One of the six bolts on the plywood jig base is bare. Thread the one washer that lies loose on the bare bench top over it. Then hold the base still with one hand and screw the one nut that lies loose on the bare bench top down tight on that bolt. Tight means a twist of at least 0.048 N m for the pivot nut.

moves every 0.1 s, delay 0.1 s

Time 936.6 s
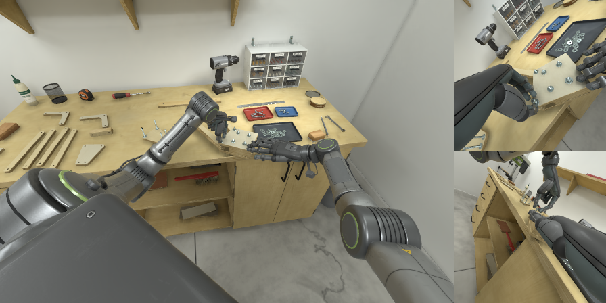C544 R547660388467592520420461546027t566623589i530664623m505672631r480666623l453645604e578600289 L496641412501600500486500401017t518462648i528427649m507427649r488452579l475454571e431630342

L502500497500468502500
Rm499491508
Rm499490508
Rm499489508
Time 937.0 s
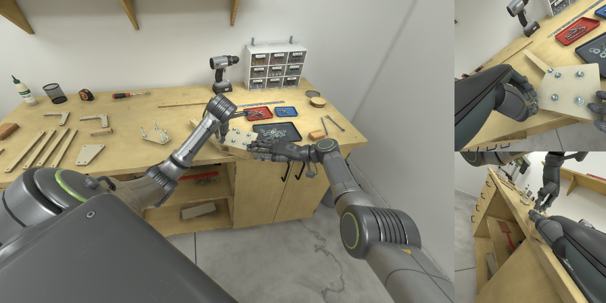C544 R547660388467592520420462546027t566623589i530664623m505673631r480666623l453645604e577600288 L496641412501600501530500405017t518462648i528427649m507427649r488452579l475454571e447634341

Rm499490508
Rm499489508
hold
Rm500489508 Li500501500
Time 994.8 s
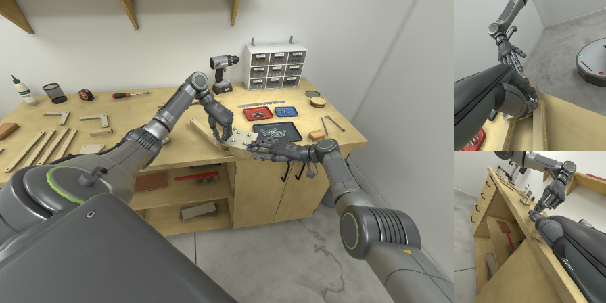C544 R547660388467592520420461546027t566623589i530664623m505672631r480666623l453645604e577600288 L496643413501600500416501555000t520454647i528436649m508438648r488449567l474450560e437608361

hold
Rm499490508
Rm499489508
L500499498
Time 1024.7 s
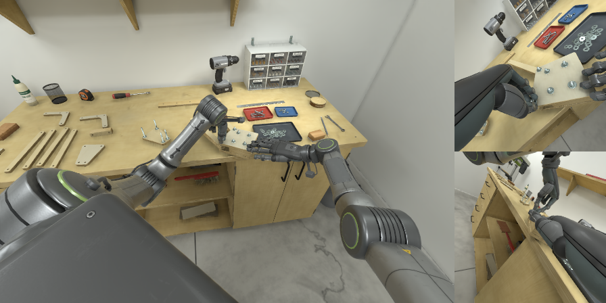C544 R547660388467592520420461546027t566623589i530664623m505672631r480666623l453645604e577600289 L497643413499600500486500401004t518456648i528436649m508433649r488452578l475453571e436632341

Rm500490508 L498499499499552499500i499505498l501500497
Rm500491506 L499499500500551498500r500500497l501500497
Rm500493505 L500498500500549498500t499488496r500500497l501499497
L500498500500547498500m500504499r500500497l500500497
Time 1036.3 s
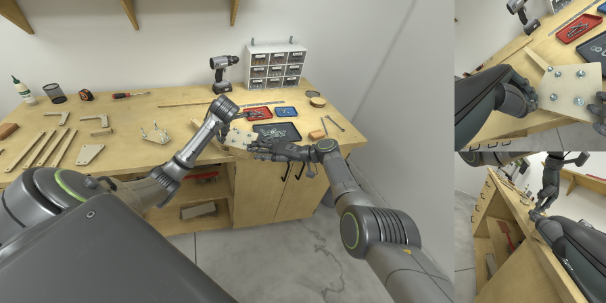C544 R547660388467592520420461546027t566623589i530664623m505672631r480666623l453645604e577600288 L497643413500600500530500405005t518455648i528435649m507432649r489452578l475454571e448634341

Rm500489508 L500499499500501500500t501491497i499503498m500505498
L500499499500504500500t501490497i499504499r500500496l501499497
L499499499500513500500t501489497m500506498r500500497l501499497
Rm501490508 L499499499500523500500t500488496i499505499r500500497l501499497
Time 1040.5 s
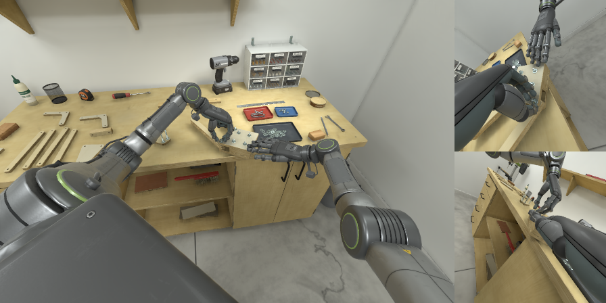C544 R547660388467592520420461546027t566623589i530664623m505672631r480666623l453645604e578600288 L496642413499600500406499465017t518462648i528426649m507427649r488452576l475455568e416617348

L501499498501454499500r500500502l500499501
L501498498501453499500l500499501
Rm501491507 L501499498500449500500l500499501
L501499499500444500500
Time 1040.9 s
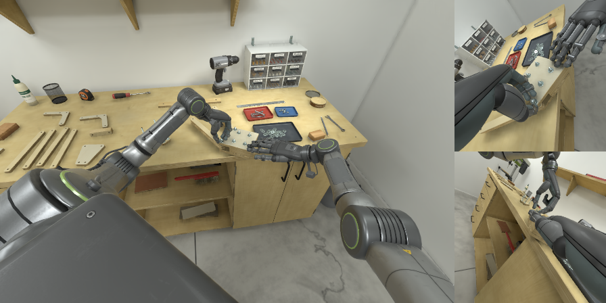C544 R547660388467592520420461546027t566623589i530664623m505672631r480666623l453645604e578600288 L496642413500600500433500426017t518462648i528426649m507427649r488452578l474454570e418622345

Rm501490507 L502500499500441501500
Rm501490508 L502500498500441501500l501500501
Rm501489508 L502500498500449501500
Rm501490508 L501501497500460501500
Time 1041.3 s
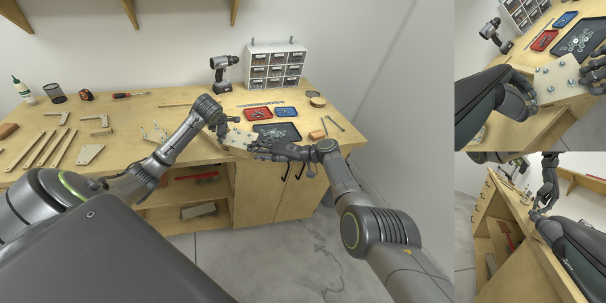C544 R547660388467592520420461546027t566623589i530664623m505672631r480666623l453645604e578600288 L497643413501600500495500400017t518462648i528426649m507427649r488452578l474453570e435632342

Rm501490508 L501501497500476502500
hold
hold
Rm500490508 L500499499
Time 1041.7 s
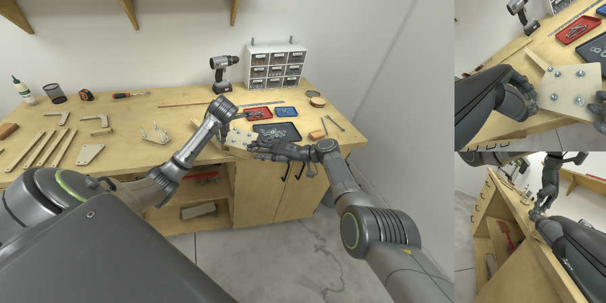C544 R547660388467592520420461546027t566623589i530664623m505672631r480666623l453645604e577600288 L497643412501600501530500405017t518462648i528426649m507427649r488452579l475454571e448635340

Rm500489508
Lt500501500
Rm500489508 Lt500497500i500503500m500504500
L501499499t500496500i500504500m500505500
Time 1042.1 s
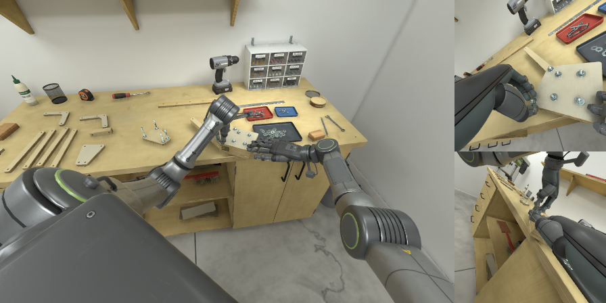C544 R547660388467592520420461546027t566623589i530664623m505671631r480666623l453645604e577600288 L497643412500600500531500405017t518462648i528427649m507428649r488452579l475454571e448635341

Rm500490508 Li500504500m500505500
L501499499500501500500t500497500i500505500m500505500
Rm500491507 L501499498500508500500t500497500i500505500m500501500
L500499498500517500500t500497500i500505500
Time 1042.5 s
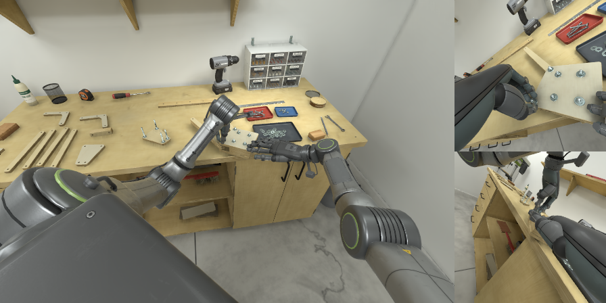C544 R547660388467592520420461546027t566623589i530664623m505672631r480666623l453645604e577600288 L497643413500600500530500405008t518458648i529432649m507432650r488452579l475454571e449635341

Rm500490508 L500500498500530500500t500497500i500505500m500500499
L499500499500541500500t500499500i499500500
Rm501490508 L499499499500549499500t500496499i499502499m500504499r500500499l500500499
L498499499499553499500t500491497i499504498m500507497r500500496l500500497
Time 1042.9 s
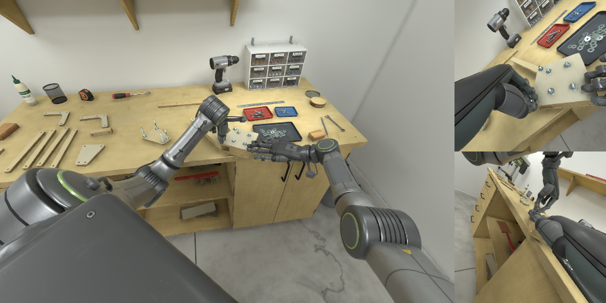C544 R547660388467592520420461546027t566623589i530664623m505672631r480666623l453645604e577600289 L497643413499600500493500400005t518456648i528435649m507431649r488452579l475454571e438633341

L499498499499553499500t501488496i499506498m500508497l501500497
L499498499500552499500r500500496l501499497
L500498499500549498500t500489496r500500497l501499497
Rm501490507 L499498499500547498500r500500497l501499497
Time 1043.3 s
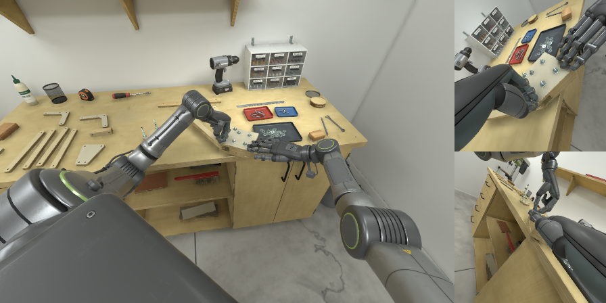C544 R547660388467592520420461546027t566623589i530664623m505672632r480666623l453645604e578600288 L497643413498600500435499424002t519455648i528437649m508432649r488452574l475453567e421624344

L499498499499546498500r500499497l500500497
L500499499499545499500r500499497l500500497
Rm500490508 L500499499499545499500
Rm500491507 L500499499500546499500r500499497l500499498
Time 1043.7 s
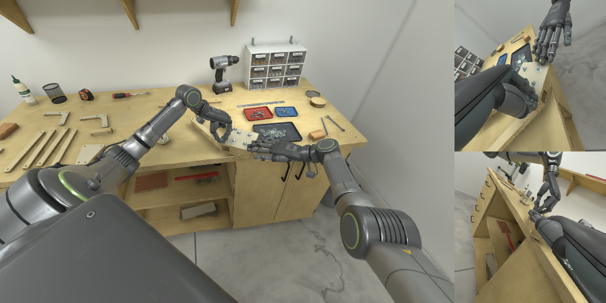C544 R547660388467592520420461546027t566623589i530664623m505671631r480666623l453645604e578600288 L497643413499600500405499469002t519455647i528437649m508432649r488451570l475452563e417617348

L500498499500547499500
Rm499492507 L500498499499549500500
L501498499499551500500t499489496r499499498l500499499
L501498499499549500500
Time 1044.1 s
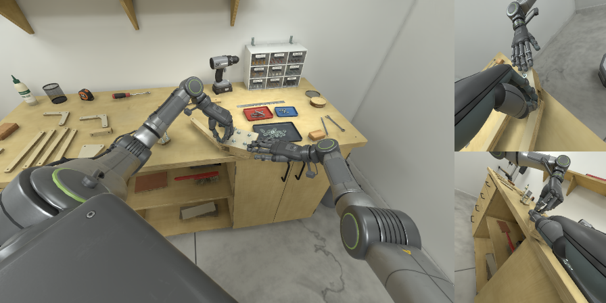C544 R547660388467592520420461546027t566623589i530664623m505672631r480666623l453645604e578600288 L496643413500600500403500525002t519455647i528437649m508432649r488450568l474451562e426612355

Rm499490508 L501498499500543500500
L501498499500531501500
L501498499500518501500
Rm500491507
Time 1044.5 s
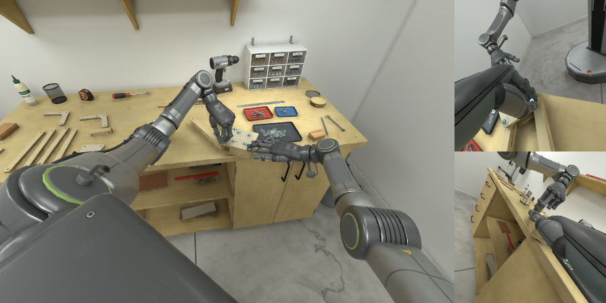C544 R547660388467592520420461546027t566623589i530664623m505672631r480666623l453645604e577600288 L496643413501600500426501567002t519455647i528437649m508433649r488450567l474451561e441607362

L500498499
Rm500492506
Lt498491497i499502499m499506497r500499499
Lt498495498i499501499m499504498
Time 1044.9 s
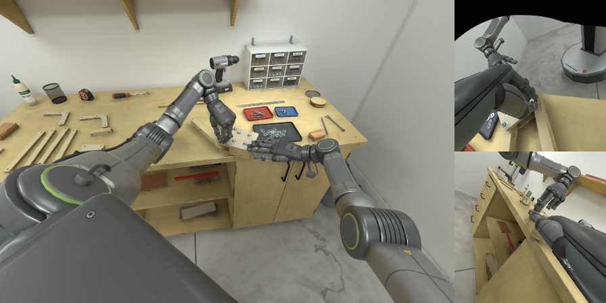C544 R547660388467592520420461546027t566623589i530664623m505672631r480666623l453645604e578600288 L496643413501600499428501570002t519455647i528437649m508433649r488450567l474451561e443606363

Lt499498499i500501499m500502499
Rm500491507 L501498499501498500500t501500500i500501500m501500500r500501500
Rm500490507 L501497499501496500500t501500500i500500501m501499500
Rm500489508 L500497499500492500500t500501500i500499500m500498500
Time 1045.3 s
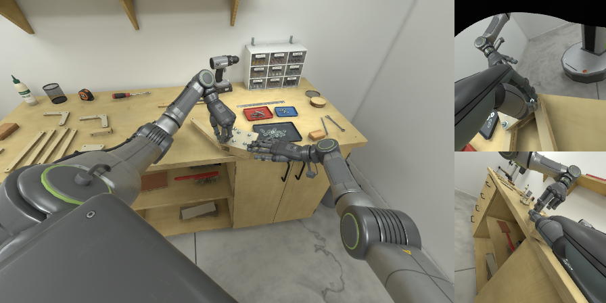C544 R547660388467592520420461546027t566623589i530664623m505672631r480666623l453645604e578600288 L496643413500600500427500569004t519457648i528436649m508433649r488450567l474451561e443606363

L500497499500484500500m500498500
Rm501491507 L500498498500475500500t500502500i500497499m500497500
L500498498500465500500t500505500i500493500m500495500r500501502l500501502
Rm501492507 L499498498500457500500t499504500i500491500l501503503
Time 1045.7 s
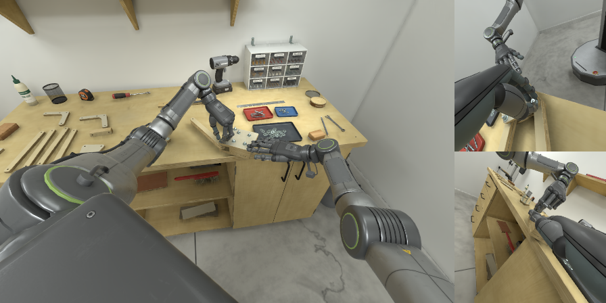C544 R547660388467592520420461546027t566623589i530664623m505672631r480666623l453645604e577600288 L496642413500600500415500552009t519458648i528433649m508430649r488450567l474451561e438608361

Rm500493506 L499498498500453500500i500494500r500501507l501502506
Rm500493506 L500499497501452499500i500498500r500501505
Rm500492507 L500499497501453499500l500500503
L500499497501454499500r500500502l500500502
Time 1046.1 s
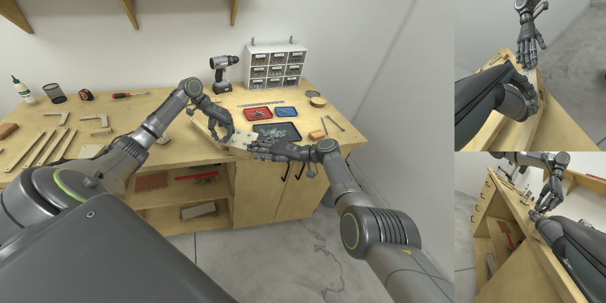C544 R547660388467592520420461546027t566623589i530664623m505672631r480666623l453645604e578600288 L496642413499600500400499499017t518461647i528426649m508426649r488452573l474453567e424613355

Rm500491508 L500499498501455499500m500501500r500500502l500500502
Rm500490508 L501499498501455499500r500500502
Rm500491507 L501499498501454499500r500500502l501500502
Rm500493505 L501499498501454499500r500500503l501500502
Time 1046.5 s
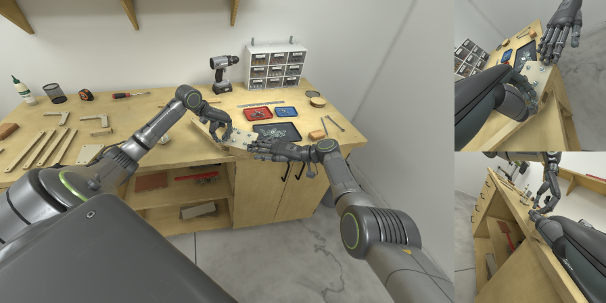C544 R547660388467592520420461546027t566623589i530664623m505672631r480666623l453645604e578600288 L496642413499600500415499447017t518462648i528426649m508427649r488452576l474453569e416617348

Rm500494504 L502499498501451500500
L501499498500446500500
Rm501492506 L502499499500442500500
Rm501490507 L502499499500440500500
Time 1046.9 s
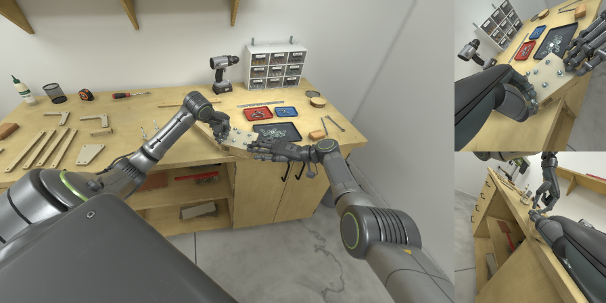C544 R547660388467592520420461546027t566623589i530664623m505673630r480666623l453645604e578600288 L497642412501600500469500405017t518462648i528426649m508427649r488452578l475453571e427628343

Rm501490508 L502500498500445501500
Rm502491507 L502501497500454501500
Rm502493506 L501501497500468502500
Rm501494506 L501500498500483502500
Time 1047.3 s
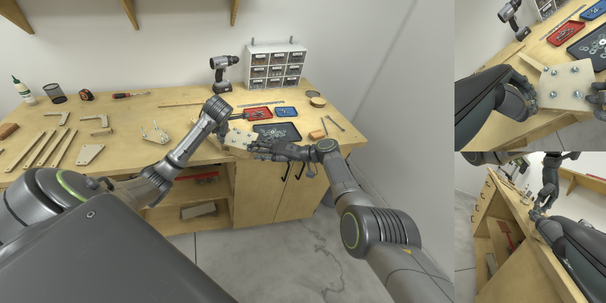C544 R547660388467592520420461546027t566623589i530664623m505672630r480666623l453645604e577600288 L497643412502600500521500402017t518462648i528426649m508427649r488452578l475453571e442634341

Rm500495506
Rm500494506 L500500498
Rm499491507
Rm499493506
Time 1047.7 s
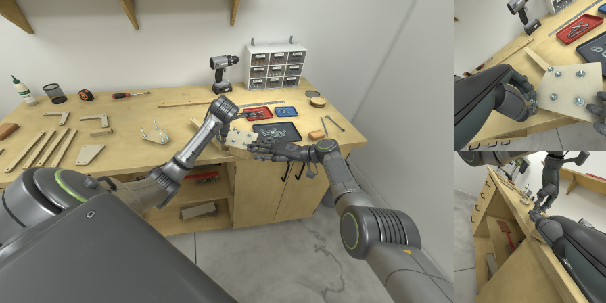C544 R547660388467592520420461546028t566623589i530664623m505673631r480666623l453645604e577600288 L497643412500600500531500405017t518462648i528426649m508427649r488452578l475453571e448635340

Rm499494505 L501499499i500501501m500503500
Rm499494505 Lt500497501i500504501m500506500
Rm499495504 Li500505500
Rm500495503 Lt500496500i500507499m500506499
Rm500495503 Lt499494500i500507500m499501499
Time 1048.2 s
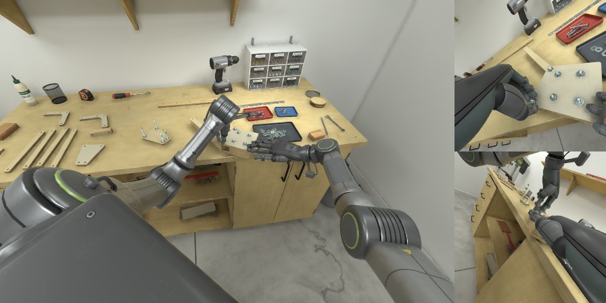C544 R547660388467592520420461546028t566623589i530664623m505674630r480666623l453645604e577600288 L497643412500600500531500405012t518460648i529430650m508431650r488452578l475453571e449635340

Rm500494505 Li500505500
Rm501490508 Lt500495500i499500500
Lt501496499i499503499m500504499
Rm501490508 Lt501492497i498505498m500508498r500500497l500500498
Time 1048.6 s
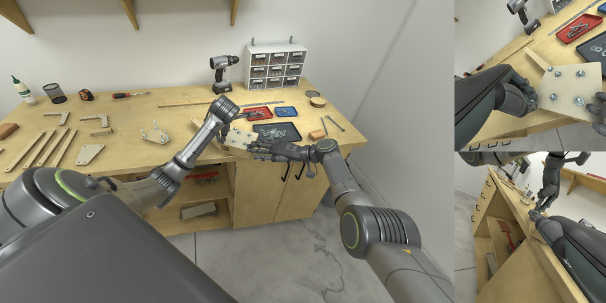C544 R547660388467592520420462546028t566623589i530664623m505674629r480666623l453645604e577600288 L497643412500600500531500405005t518455649i529434650m507431649r488452578l475453571e449635340

Lt502488495i498508497m500510496l501500497
Lt501492497i499505498m500507497r500500496
Rm501492507 L500499498500501500500r500500497l501499497
L500499498500504500500r500500497l501499497
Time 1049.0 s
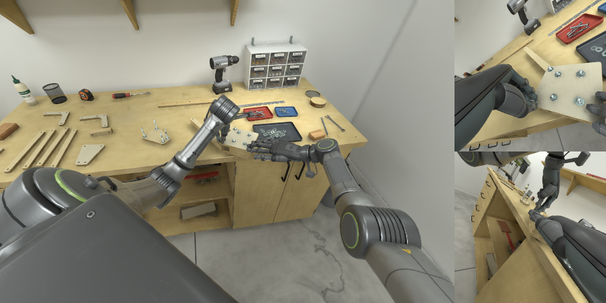C544 R547660388467592520420462546027t566623589i530664623m505673630r480666623l453645604e577600288 L497643412500600500531500405003t518455648i528436649m507432650r488452575l475453568e449635340

L500499498500512500500r500500497l500499497
Rm500491507 L500499499500523500500t501490497i499505498r500499497l500500497
Rm500490508 L500499499499536500500t500492497i499504498r500499497l500500497
Rm499490508 L499499499499546499500r500499497l500499497
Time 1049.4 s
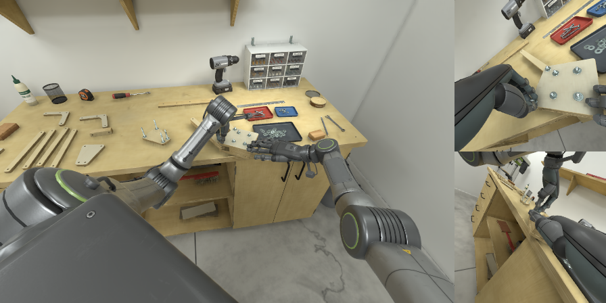C544 R547660388467592520420462546027t566623589i530664623m505673630r480666623l453645604e577600288 L497643412499600500518500402003t518455648i528436649m507432650r488452571l475452564e444634340

Rm500490508 L499499499500551499500t500490497r499499497
Rm500489508 L499499498500553499500t500489496i499504499m500507497
Rm500489509 L499498498500552499500t500488496r499499498l500499499
Rm501489508 L500498499499550498500i498505498r500498499
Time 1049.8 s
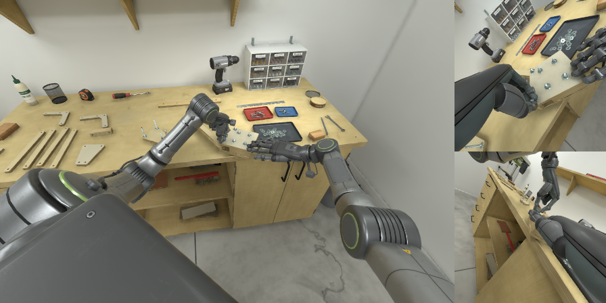C544 R547660388467592520420461546027t566623589i530664623m505672631r480666623l453645604e578600288 L497643413498600500462499408002t519454648i528436649m507433650r488450568l474451561e426628343

L500498499499548498500i498506498m500508496
L500499499499546498500r500499499
Rm502490508 L500499499500545498500
Rm502491507 L500498500500545499500
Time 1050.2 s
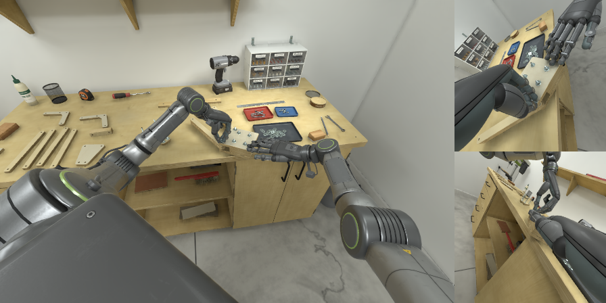C544 R547660388467592520420461546027t566623589i530664623m505672631r480666623l453645604e578600288 L497643412499600500417499445002t519454648i528436649m508433650r488449567l474450561e417619346

L500498500500545499500
Rm501491507 L500499500499547500500
Rm501492507 L500499500499548500500
L500499500499550500500
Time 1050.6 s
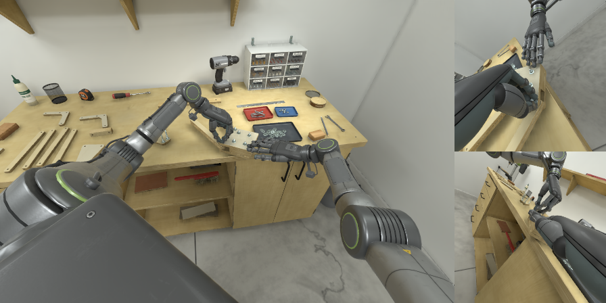C544 R547660388467592520420461546027t566623589i530664623m505672631r480666623l453645604e578600288 L496643413500600500400500496002t519455648i528436649m508433649r488449566l474450561e421614353

Rm500492507 L500499500500551500500
Rm500490508 L501498499500546500500
Rm499489508 L501498499500538501500
L501498499500525501500t500488496m499506497
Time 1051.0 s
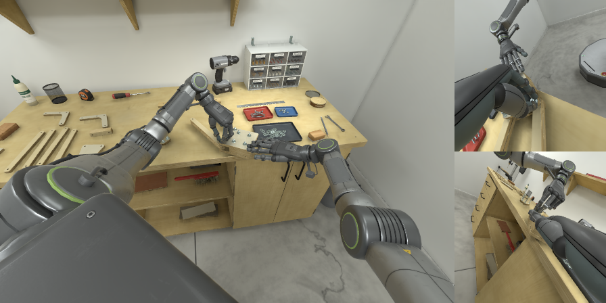C544 R547660388467592520420461546027t566623589i530664623m505673631r480666623l453645604e577600288 L496643413501600500415501552002t519455648i528436649m508433649r488449566l474450561e436609360

Rm499489508
Rm499489508 L500498498
hold
Rm499490508 Lt499492497i499503498m500504498
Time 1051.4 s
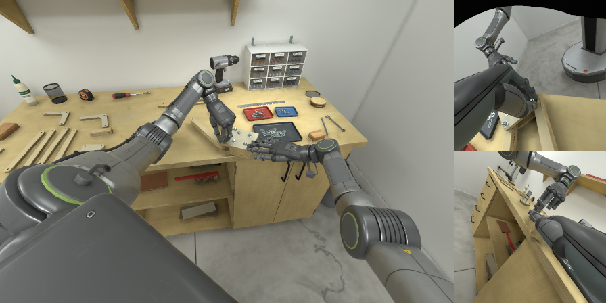C544 R547660388467592520420461546027t566623589i530664623m505672631r480666623l453645604e577600288 L496643413501600500428501570002t519454648i528436649m507433649r488449566l474450561e443606363

Rm500491507
L501498499500500501500
Rm500491507 Lt499493498i499503499m500503499
L501498499500499501500t500498500i500501500m500501500
